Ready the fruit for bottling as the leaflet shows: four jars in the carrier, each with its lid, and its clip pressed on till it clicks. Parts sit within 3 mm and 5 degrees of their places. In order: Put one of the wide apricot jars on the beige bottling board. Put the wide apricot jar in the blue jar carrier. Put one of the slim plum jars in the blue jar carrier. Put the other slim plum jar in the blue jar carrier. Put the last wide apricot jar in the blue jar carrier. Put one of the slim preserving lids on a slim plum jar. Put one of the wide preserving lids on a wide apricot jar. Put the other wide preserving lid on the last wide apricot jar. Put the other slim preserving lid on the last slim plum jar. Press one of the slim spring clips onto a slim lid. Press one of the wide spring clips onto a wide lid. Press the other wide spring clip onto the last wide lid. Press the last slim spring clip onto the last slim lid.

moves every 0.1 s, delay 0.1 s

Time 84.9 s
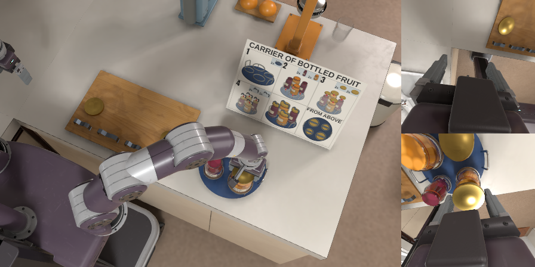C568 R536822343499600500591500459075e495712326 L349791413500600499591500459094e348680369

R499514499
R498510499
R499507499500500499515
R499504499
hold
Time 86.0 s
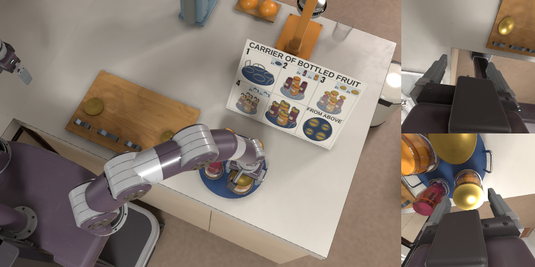C568 R536826343500600500591500459090e496714327 L349791413499600499591500459094e348680369

R494465502
R484464508
R473469514
R462481520
R455493524
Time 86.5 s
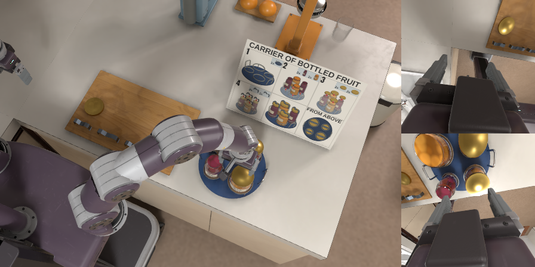C568 R525811348501600500591499459090e485700328 L349791413499600499591500459094e348680369

R453500525
R453503525
R452505525
R452506524
R453507524
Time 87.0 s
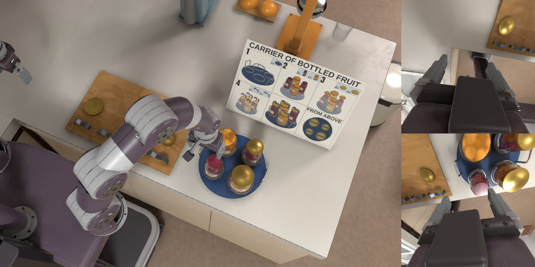C568 R499813362501600499591499459090e472697337 L349791413499600499591500459094e348680368

R453508524
R453510525
R453512525
R454513524
R454513524
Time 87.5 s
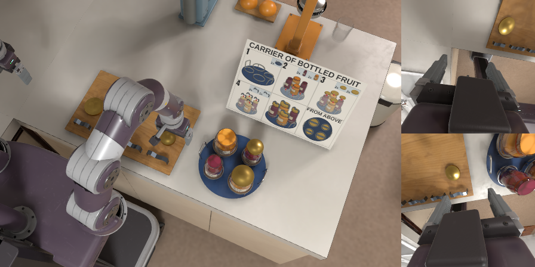C568 R474819376501600499591499459090e459699349 L349791413499600499591500459094e348680369

R454513524
R454514524501501500500
R454514524
R454514524
R454513524
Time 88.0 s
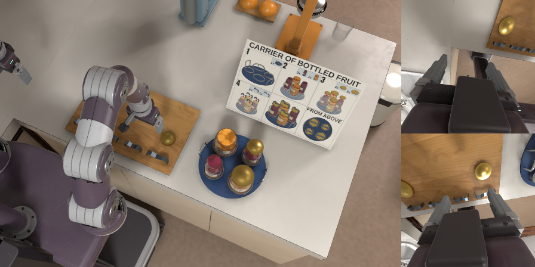C568 R449827389502600500591498458090e443706360 L348791413499600499591500459094e348680368

R454513524
R454514524
R455514524
R455514524
R454514524
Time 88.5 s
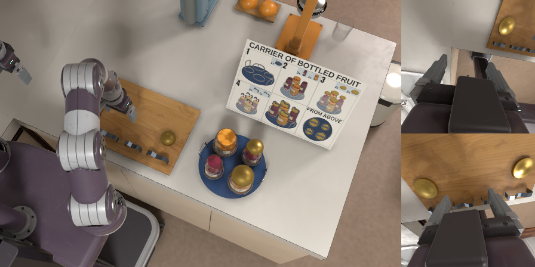C568 R424834403501600500591499458090e427717368 L348791413500600499591500459094e348680368

R454514525
R455514524
R459512521
R465510518
R475507513
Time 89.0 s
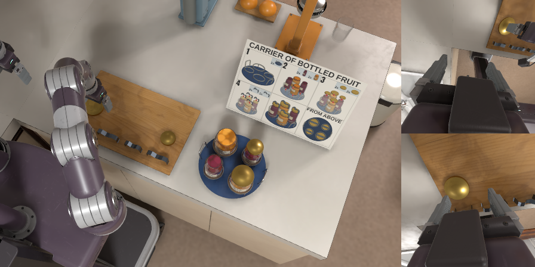C568 R401841415501600499591499458090e413730372 L348791413500600499591500459094e348680368

R485504508
R493502503
hold
hold
hold
hold
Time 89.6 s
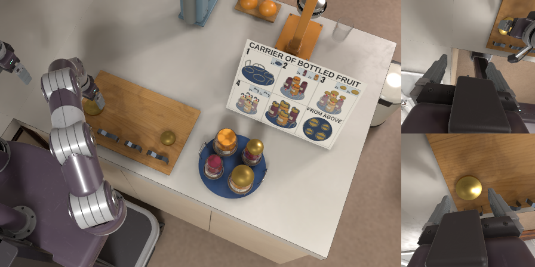C568 R397843417500600500591500458090e411733373 L348791413500600499591500459094e348680368

hold
R502499499
hold
hold
hold
R501505498
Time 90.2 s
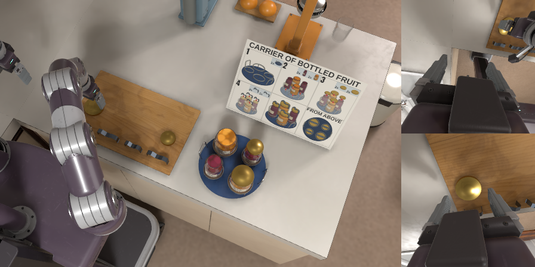C568 R397843417500600500591500458090e411733373 L348791413500600499591500459094e348680368

R501512498
R501519499
R501523499
R501519498
R500512498
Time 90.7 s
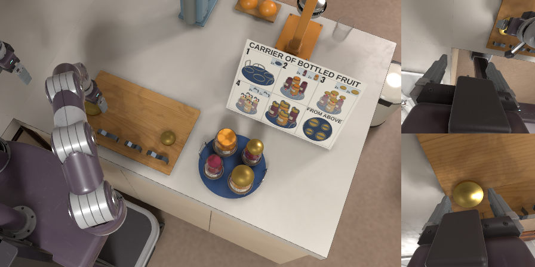C568 R397853417501600500591499458090e411742374 L348791413500600499591500459094e348680368

R500505499
hold
hold
R501499499500500500460
R501499499500500500460
R500499498500500501460
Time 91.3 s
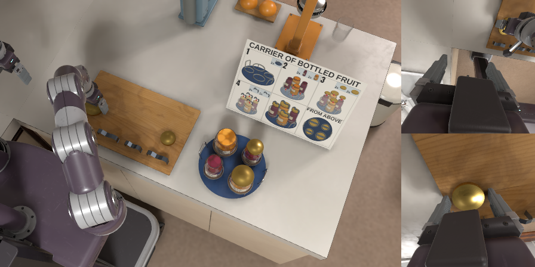C568 R397854417500600500591500458075e411743375 L348791413500600499591500459094e348680368

R500499498500500501490
R501499499500500500490
R501499499500500500490
hold
hold
hold
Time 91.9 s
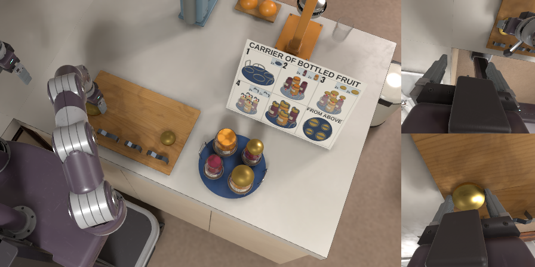C568 R397854417500600500591500458075e411743375 L348791413500600499591500459094e348680368

hold
R501493498
R503486498
R511480495
R521476491
R535479487
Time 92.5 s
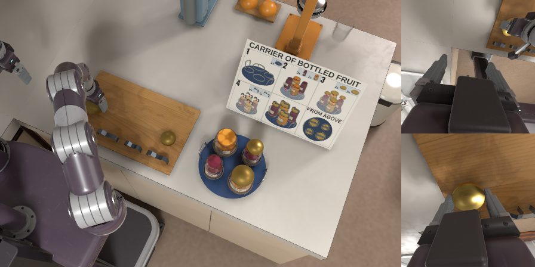C568 R402846415499600500591501458075e414734374 L348791413500600499591500459094e348680368

R545484484
R549487482
R550487482
R550487482
R550487482
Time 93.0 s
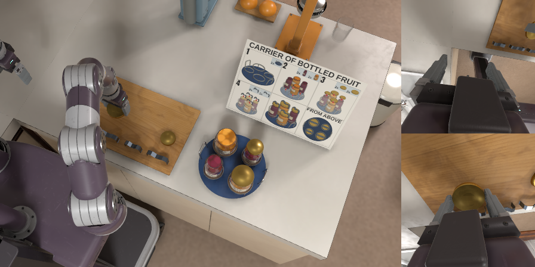C568 R428839407499600500591501459075e430722371 L348791413500600499591500459094e348680368

R550487482
R550487482
R550487482
R550487482
R550488482
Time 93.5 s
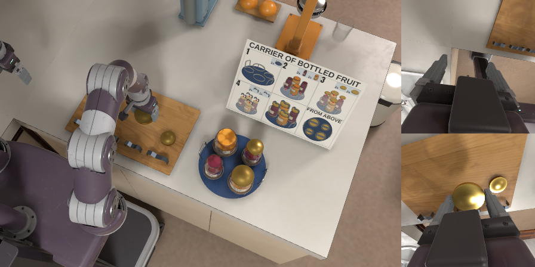C568 R455832399499600500591501459075e448714365 L348791413500600499591500459094e348680368

R550488482
R550487482
R550487482
R550487483
R550487483
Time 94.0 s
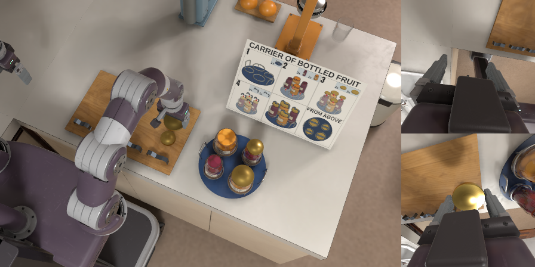C568 R483826390499600500591501459075e464710356 L349791413500600499591500459094e348680368

R550487483
R550488482
R550487482
R549487483
R544489484
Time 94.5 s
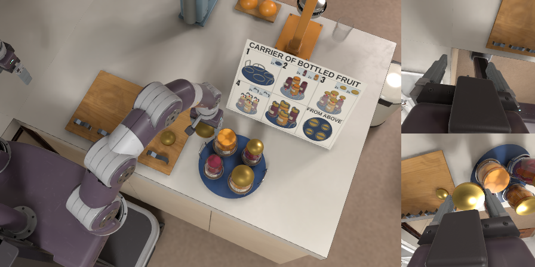C568 R510819381500600500591500459075e478710348 L349791413500600499591500459094e348680368

R538490486
R528493490
R517495494
R507497497
hold
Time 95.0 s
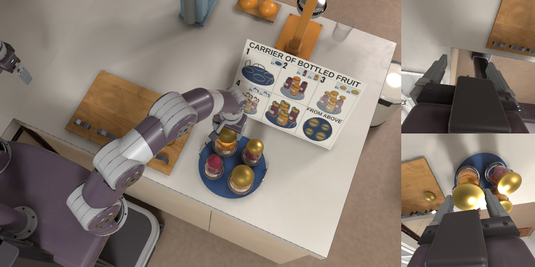C568 R523816377500600500591500458075e484711344 L349791413500600499591500459094e348680368

hold
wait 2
R499499499
R498499499
hold
hold
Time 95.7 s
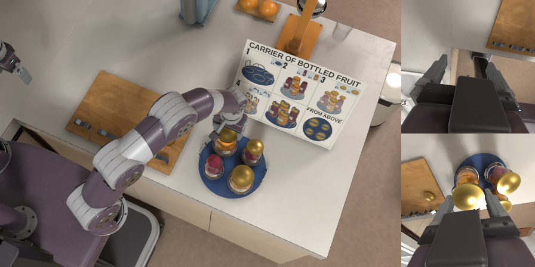C568 R523816377500600499591499458075e484711344 L349791413500600499591500459094e348680368

hold
R499504500
R499510501
R499518501
R499523500
R499520500
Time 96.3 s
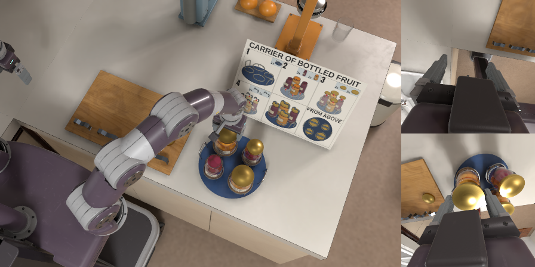C568 R523822377500600499591500458075e486716346 L349791413500600499591500459094e348680368

R499513500
R499509499
R499507499501500500515
R499504499
hold
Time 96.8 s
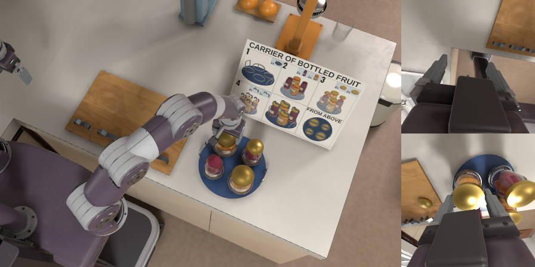C568 R523829377500600500591500458090e487720347 L349791413500600499591500459094e348680368

hold
hold
hold
R499493499
R498486499
R492478500
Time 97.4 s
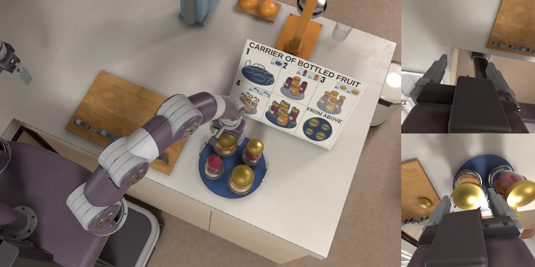C568 R523827377500600500591500458090e486718347 L349791413499600499591500459094e348680368

R483473502500500500482
R469479505
R457490506
R450500507
R448508508
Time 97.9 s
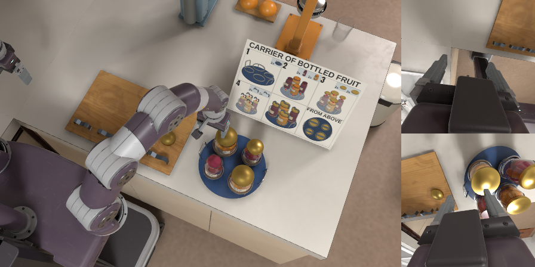C568 R505819380501600500591499458072e475707348 L349791413499600499591500459094e348680368

R450516507500499501500
R453522507
R456529506
R459533505
R464533504e488521523 Le500501500
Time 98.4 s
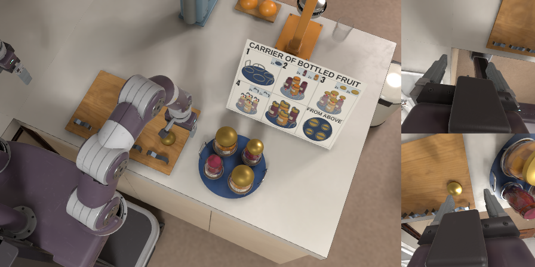C568 R480833384500600500591500459072e465713357 L349791413499600499591500459094e348680368

R470529504
R479521502
R487512501
R494505499
R498502499
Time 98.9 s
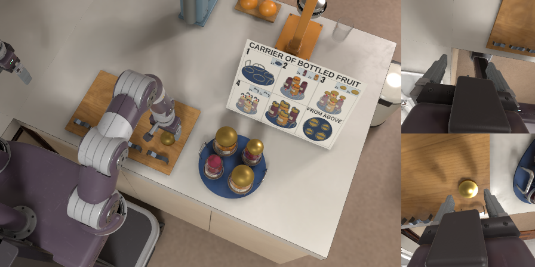C568 R470842386500600500591500459072e460720363 L348791413500600499591500459094e348680368

hold
R500499499
R500500499
R500505498
R501511498
R501518499
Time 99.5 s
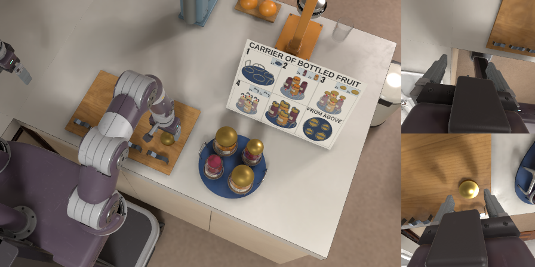C568 R470845385500600500591500459072e461722364 L348791413500600499591500459094e348680368

R501523499
R500519499
R500511499
R500504499
hold
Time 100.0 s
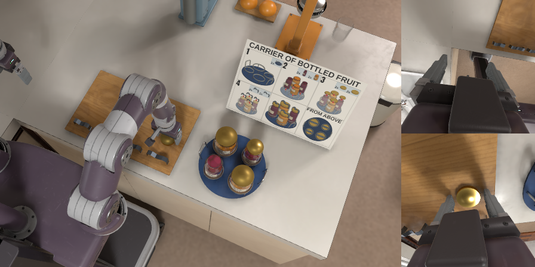C568 R470854385500600500591500459072e462730367 L349791413500600499591500459094e348680368

hold
R500500499500500500460
R500500499500500500460
R500499499500500500460
R500499499500500500490
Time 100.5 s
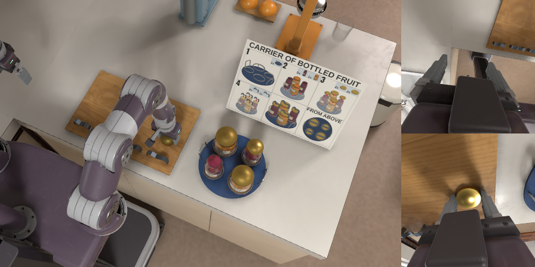C568 R470854385500600500591500459057e462730367 L349791413500600499591500459094e348680368

R499499499500500500490
R499499499500500500490
hold
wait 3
R500493499
R501484499
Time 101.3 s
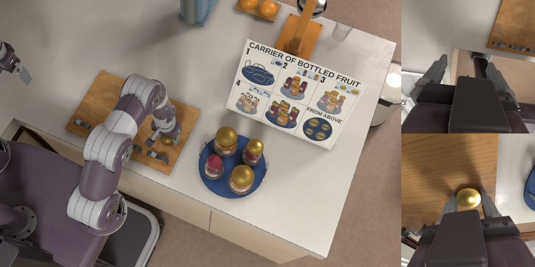C568 R470854385500600500591500459057e462729366 L349791413500600499591500459094e348680368

R503472497
R506462494
R513457488
R521455483
R529460477
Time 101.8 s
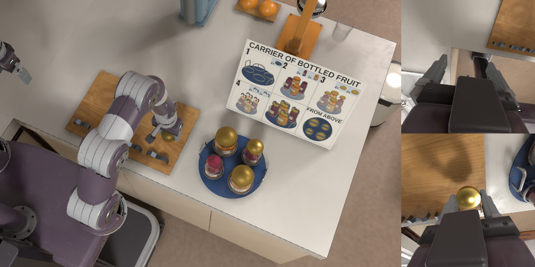C568 R474835382500600501591501459057e463711357 L348791413500600499591500459094e348680368

R534467473
R537472470
R539474469
R540476468
R540479468
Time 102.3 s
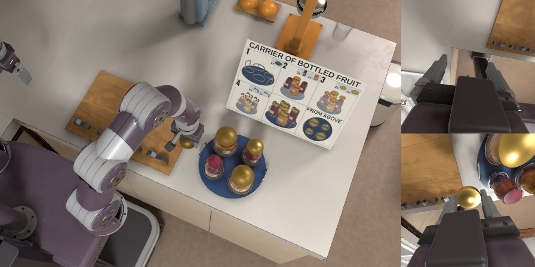C568 R494819367499600501591501459057e472700341 L349791413500600499591500459094e348680368

R537482470
R533485474
R524490481
R514494488
R506496494
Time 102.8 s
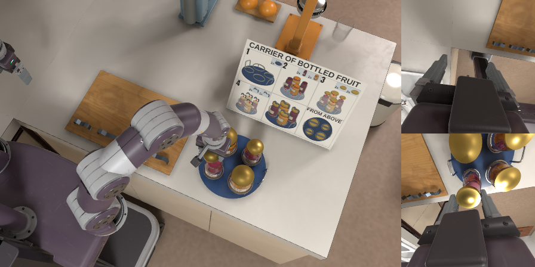C568 R511811354499600500591501459057e478697331 L349791413500600499591500459094e348680368

hold
hold
hold
R499505499
R499511498
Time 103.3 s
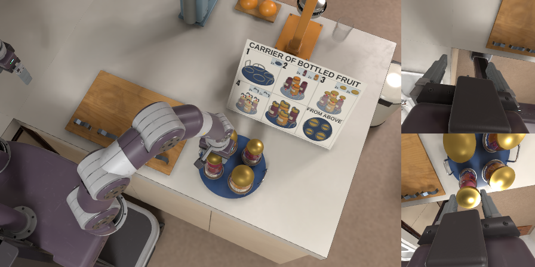C568 R512811354500600500591500459057e479698331 L349791413500600499591500459094e348680368

R499518498
R499523498
R499520499
R499515499
R499511499
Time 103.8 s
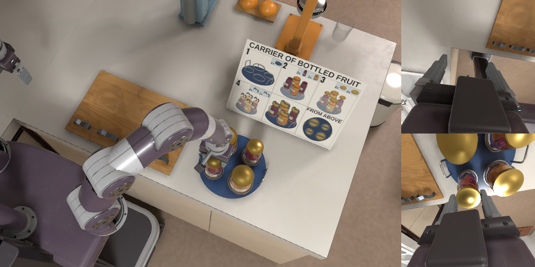C568 R512821353500600500591500459057e483704334 L349791413500600499591500459094e348680368

R499507499501500500515
R499504499
R500501499500500499500
hold
hold
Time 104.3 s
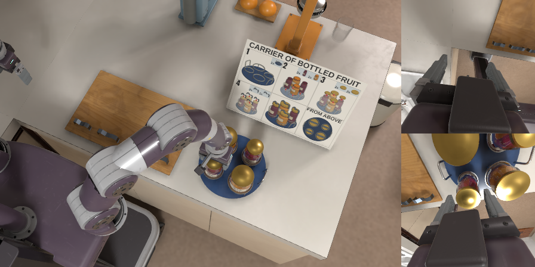C568 R512824353500600500591500459072e484706335 L349791413500600499591500459094e348680368

hold
R499493500
R497486500
R490481502
R481479506
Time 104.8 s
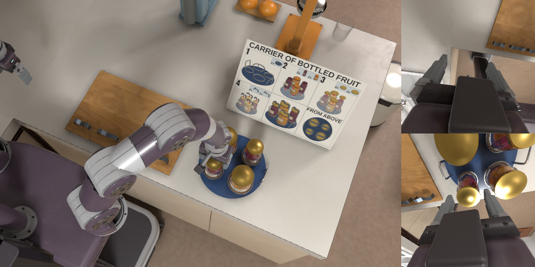C568 R512821354500600500591500459072e481702334 L349791413499600499591500459094e348680368

R468485511
R457494515
R452499517
R450501517500500501507
R449502517501500501500
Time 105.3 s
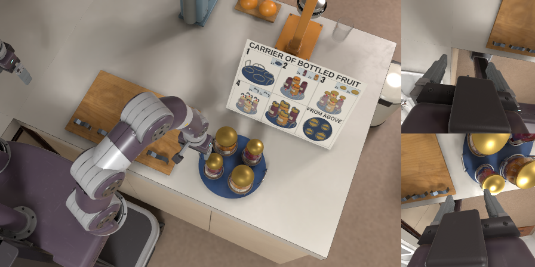C568 R491816361501600500591499459072e467696339 L349791413499600499591500459094e348680368

R449504517
R449507517
R450509518501499500500
R450511517
R451512517
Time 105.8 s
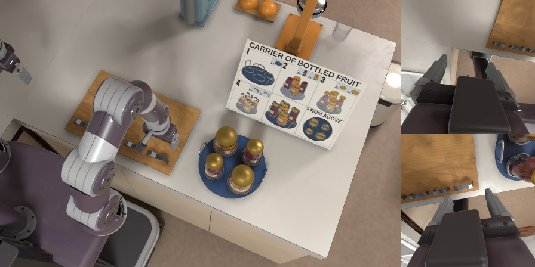C568 R463820371502600501592499460079e451698349 L349791413499600499591500459094e348680368

R451513517502500501500
R451513517
R451514516
R451514517501500501500
R451514517
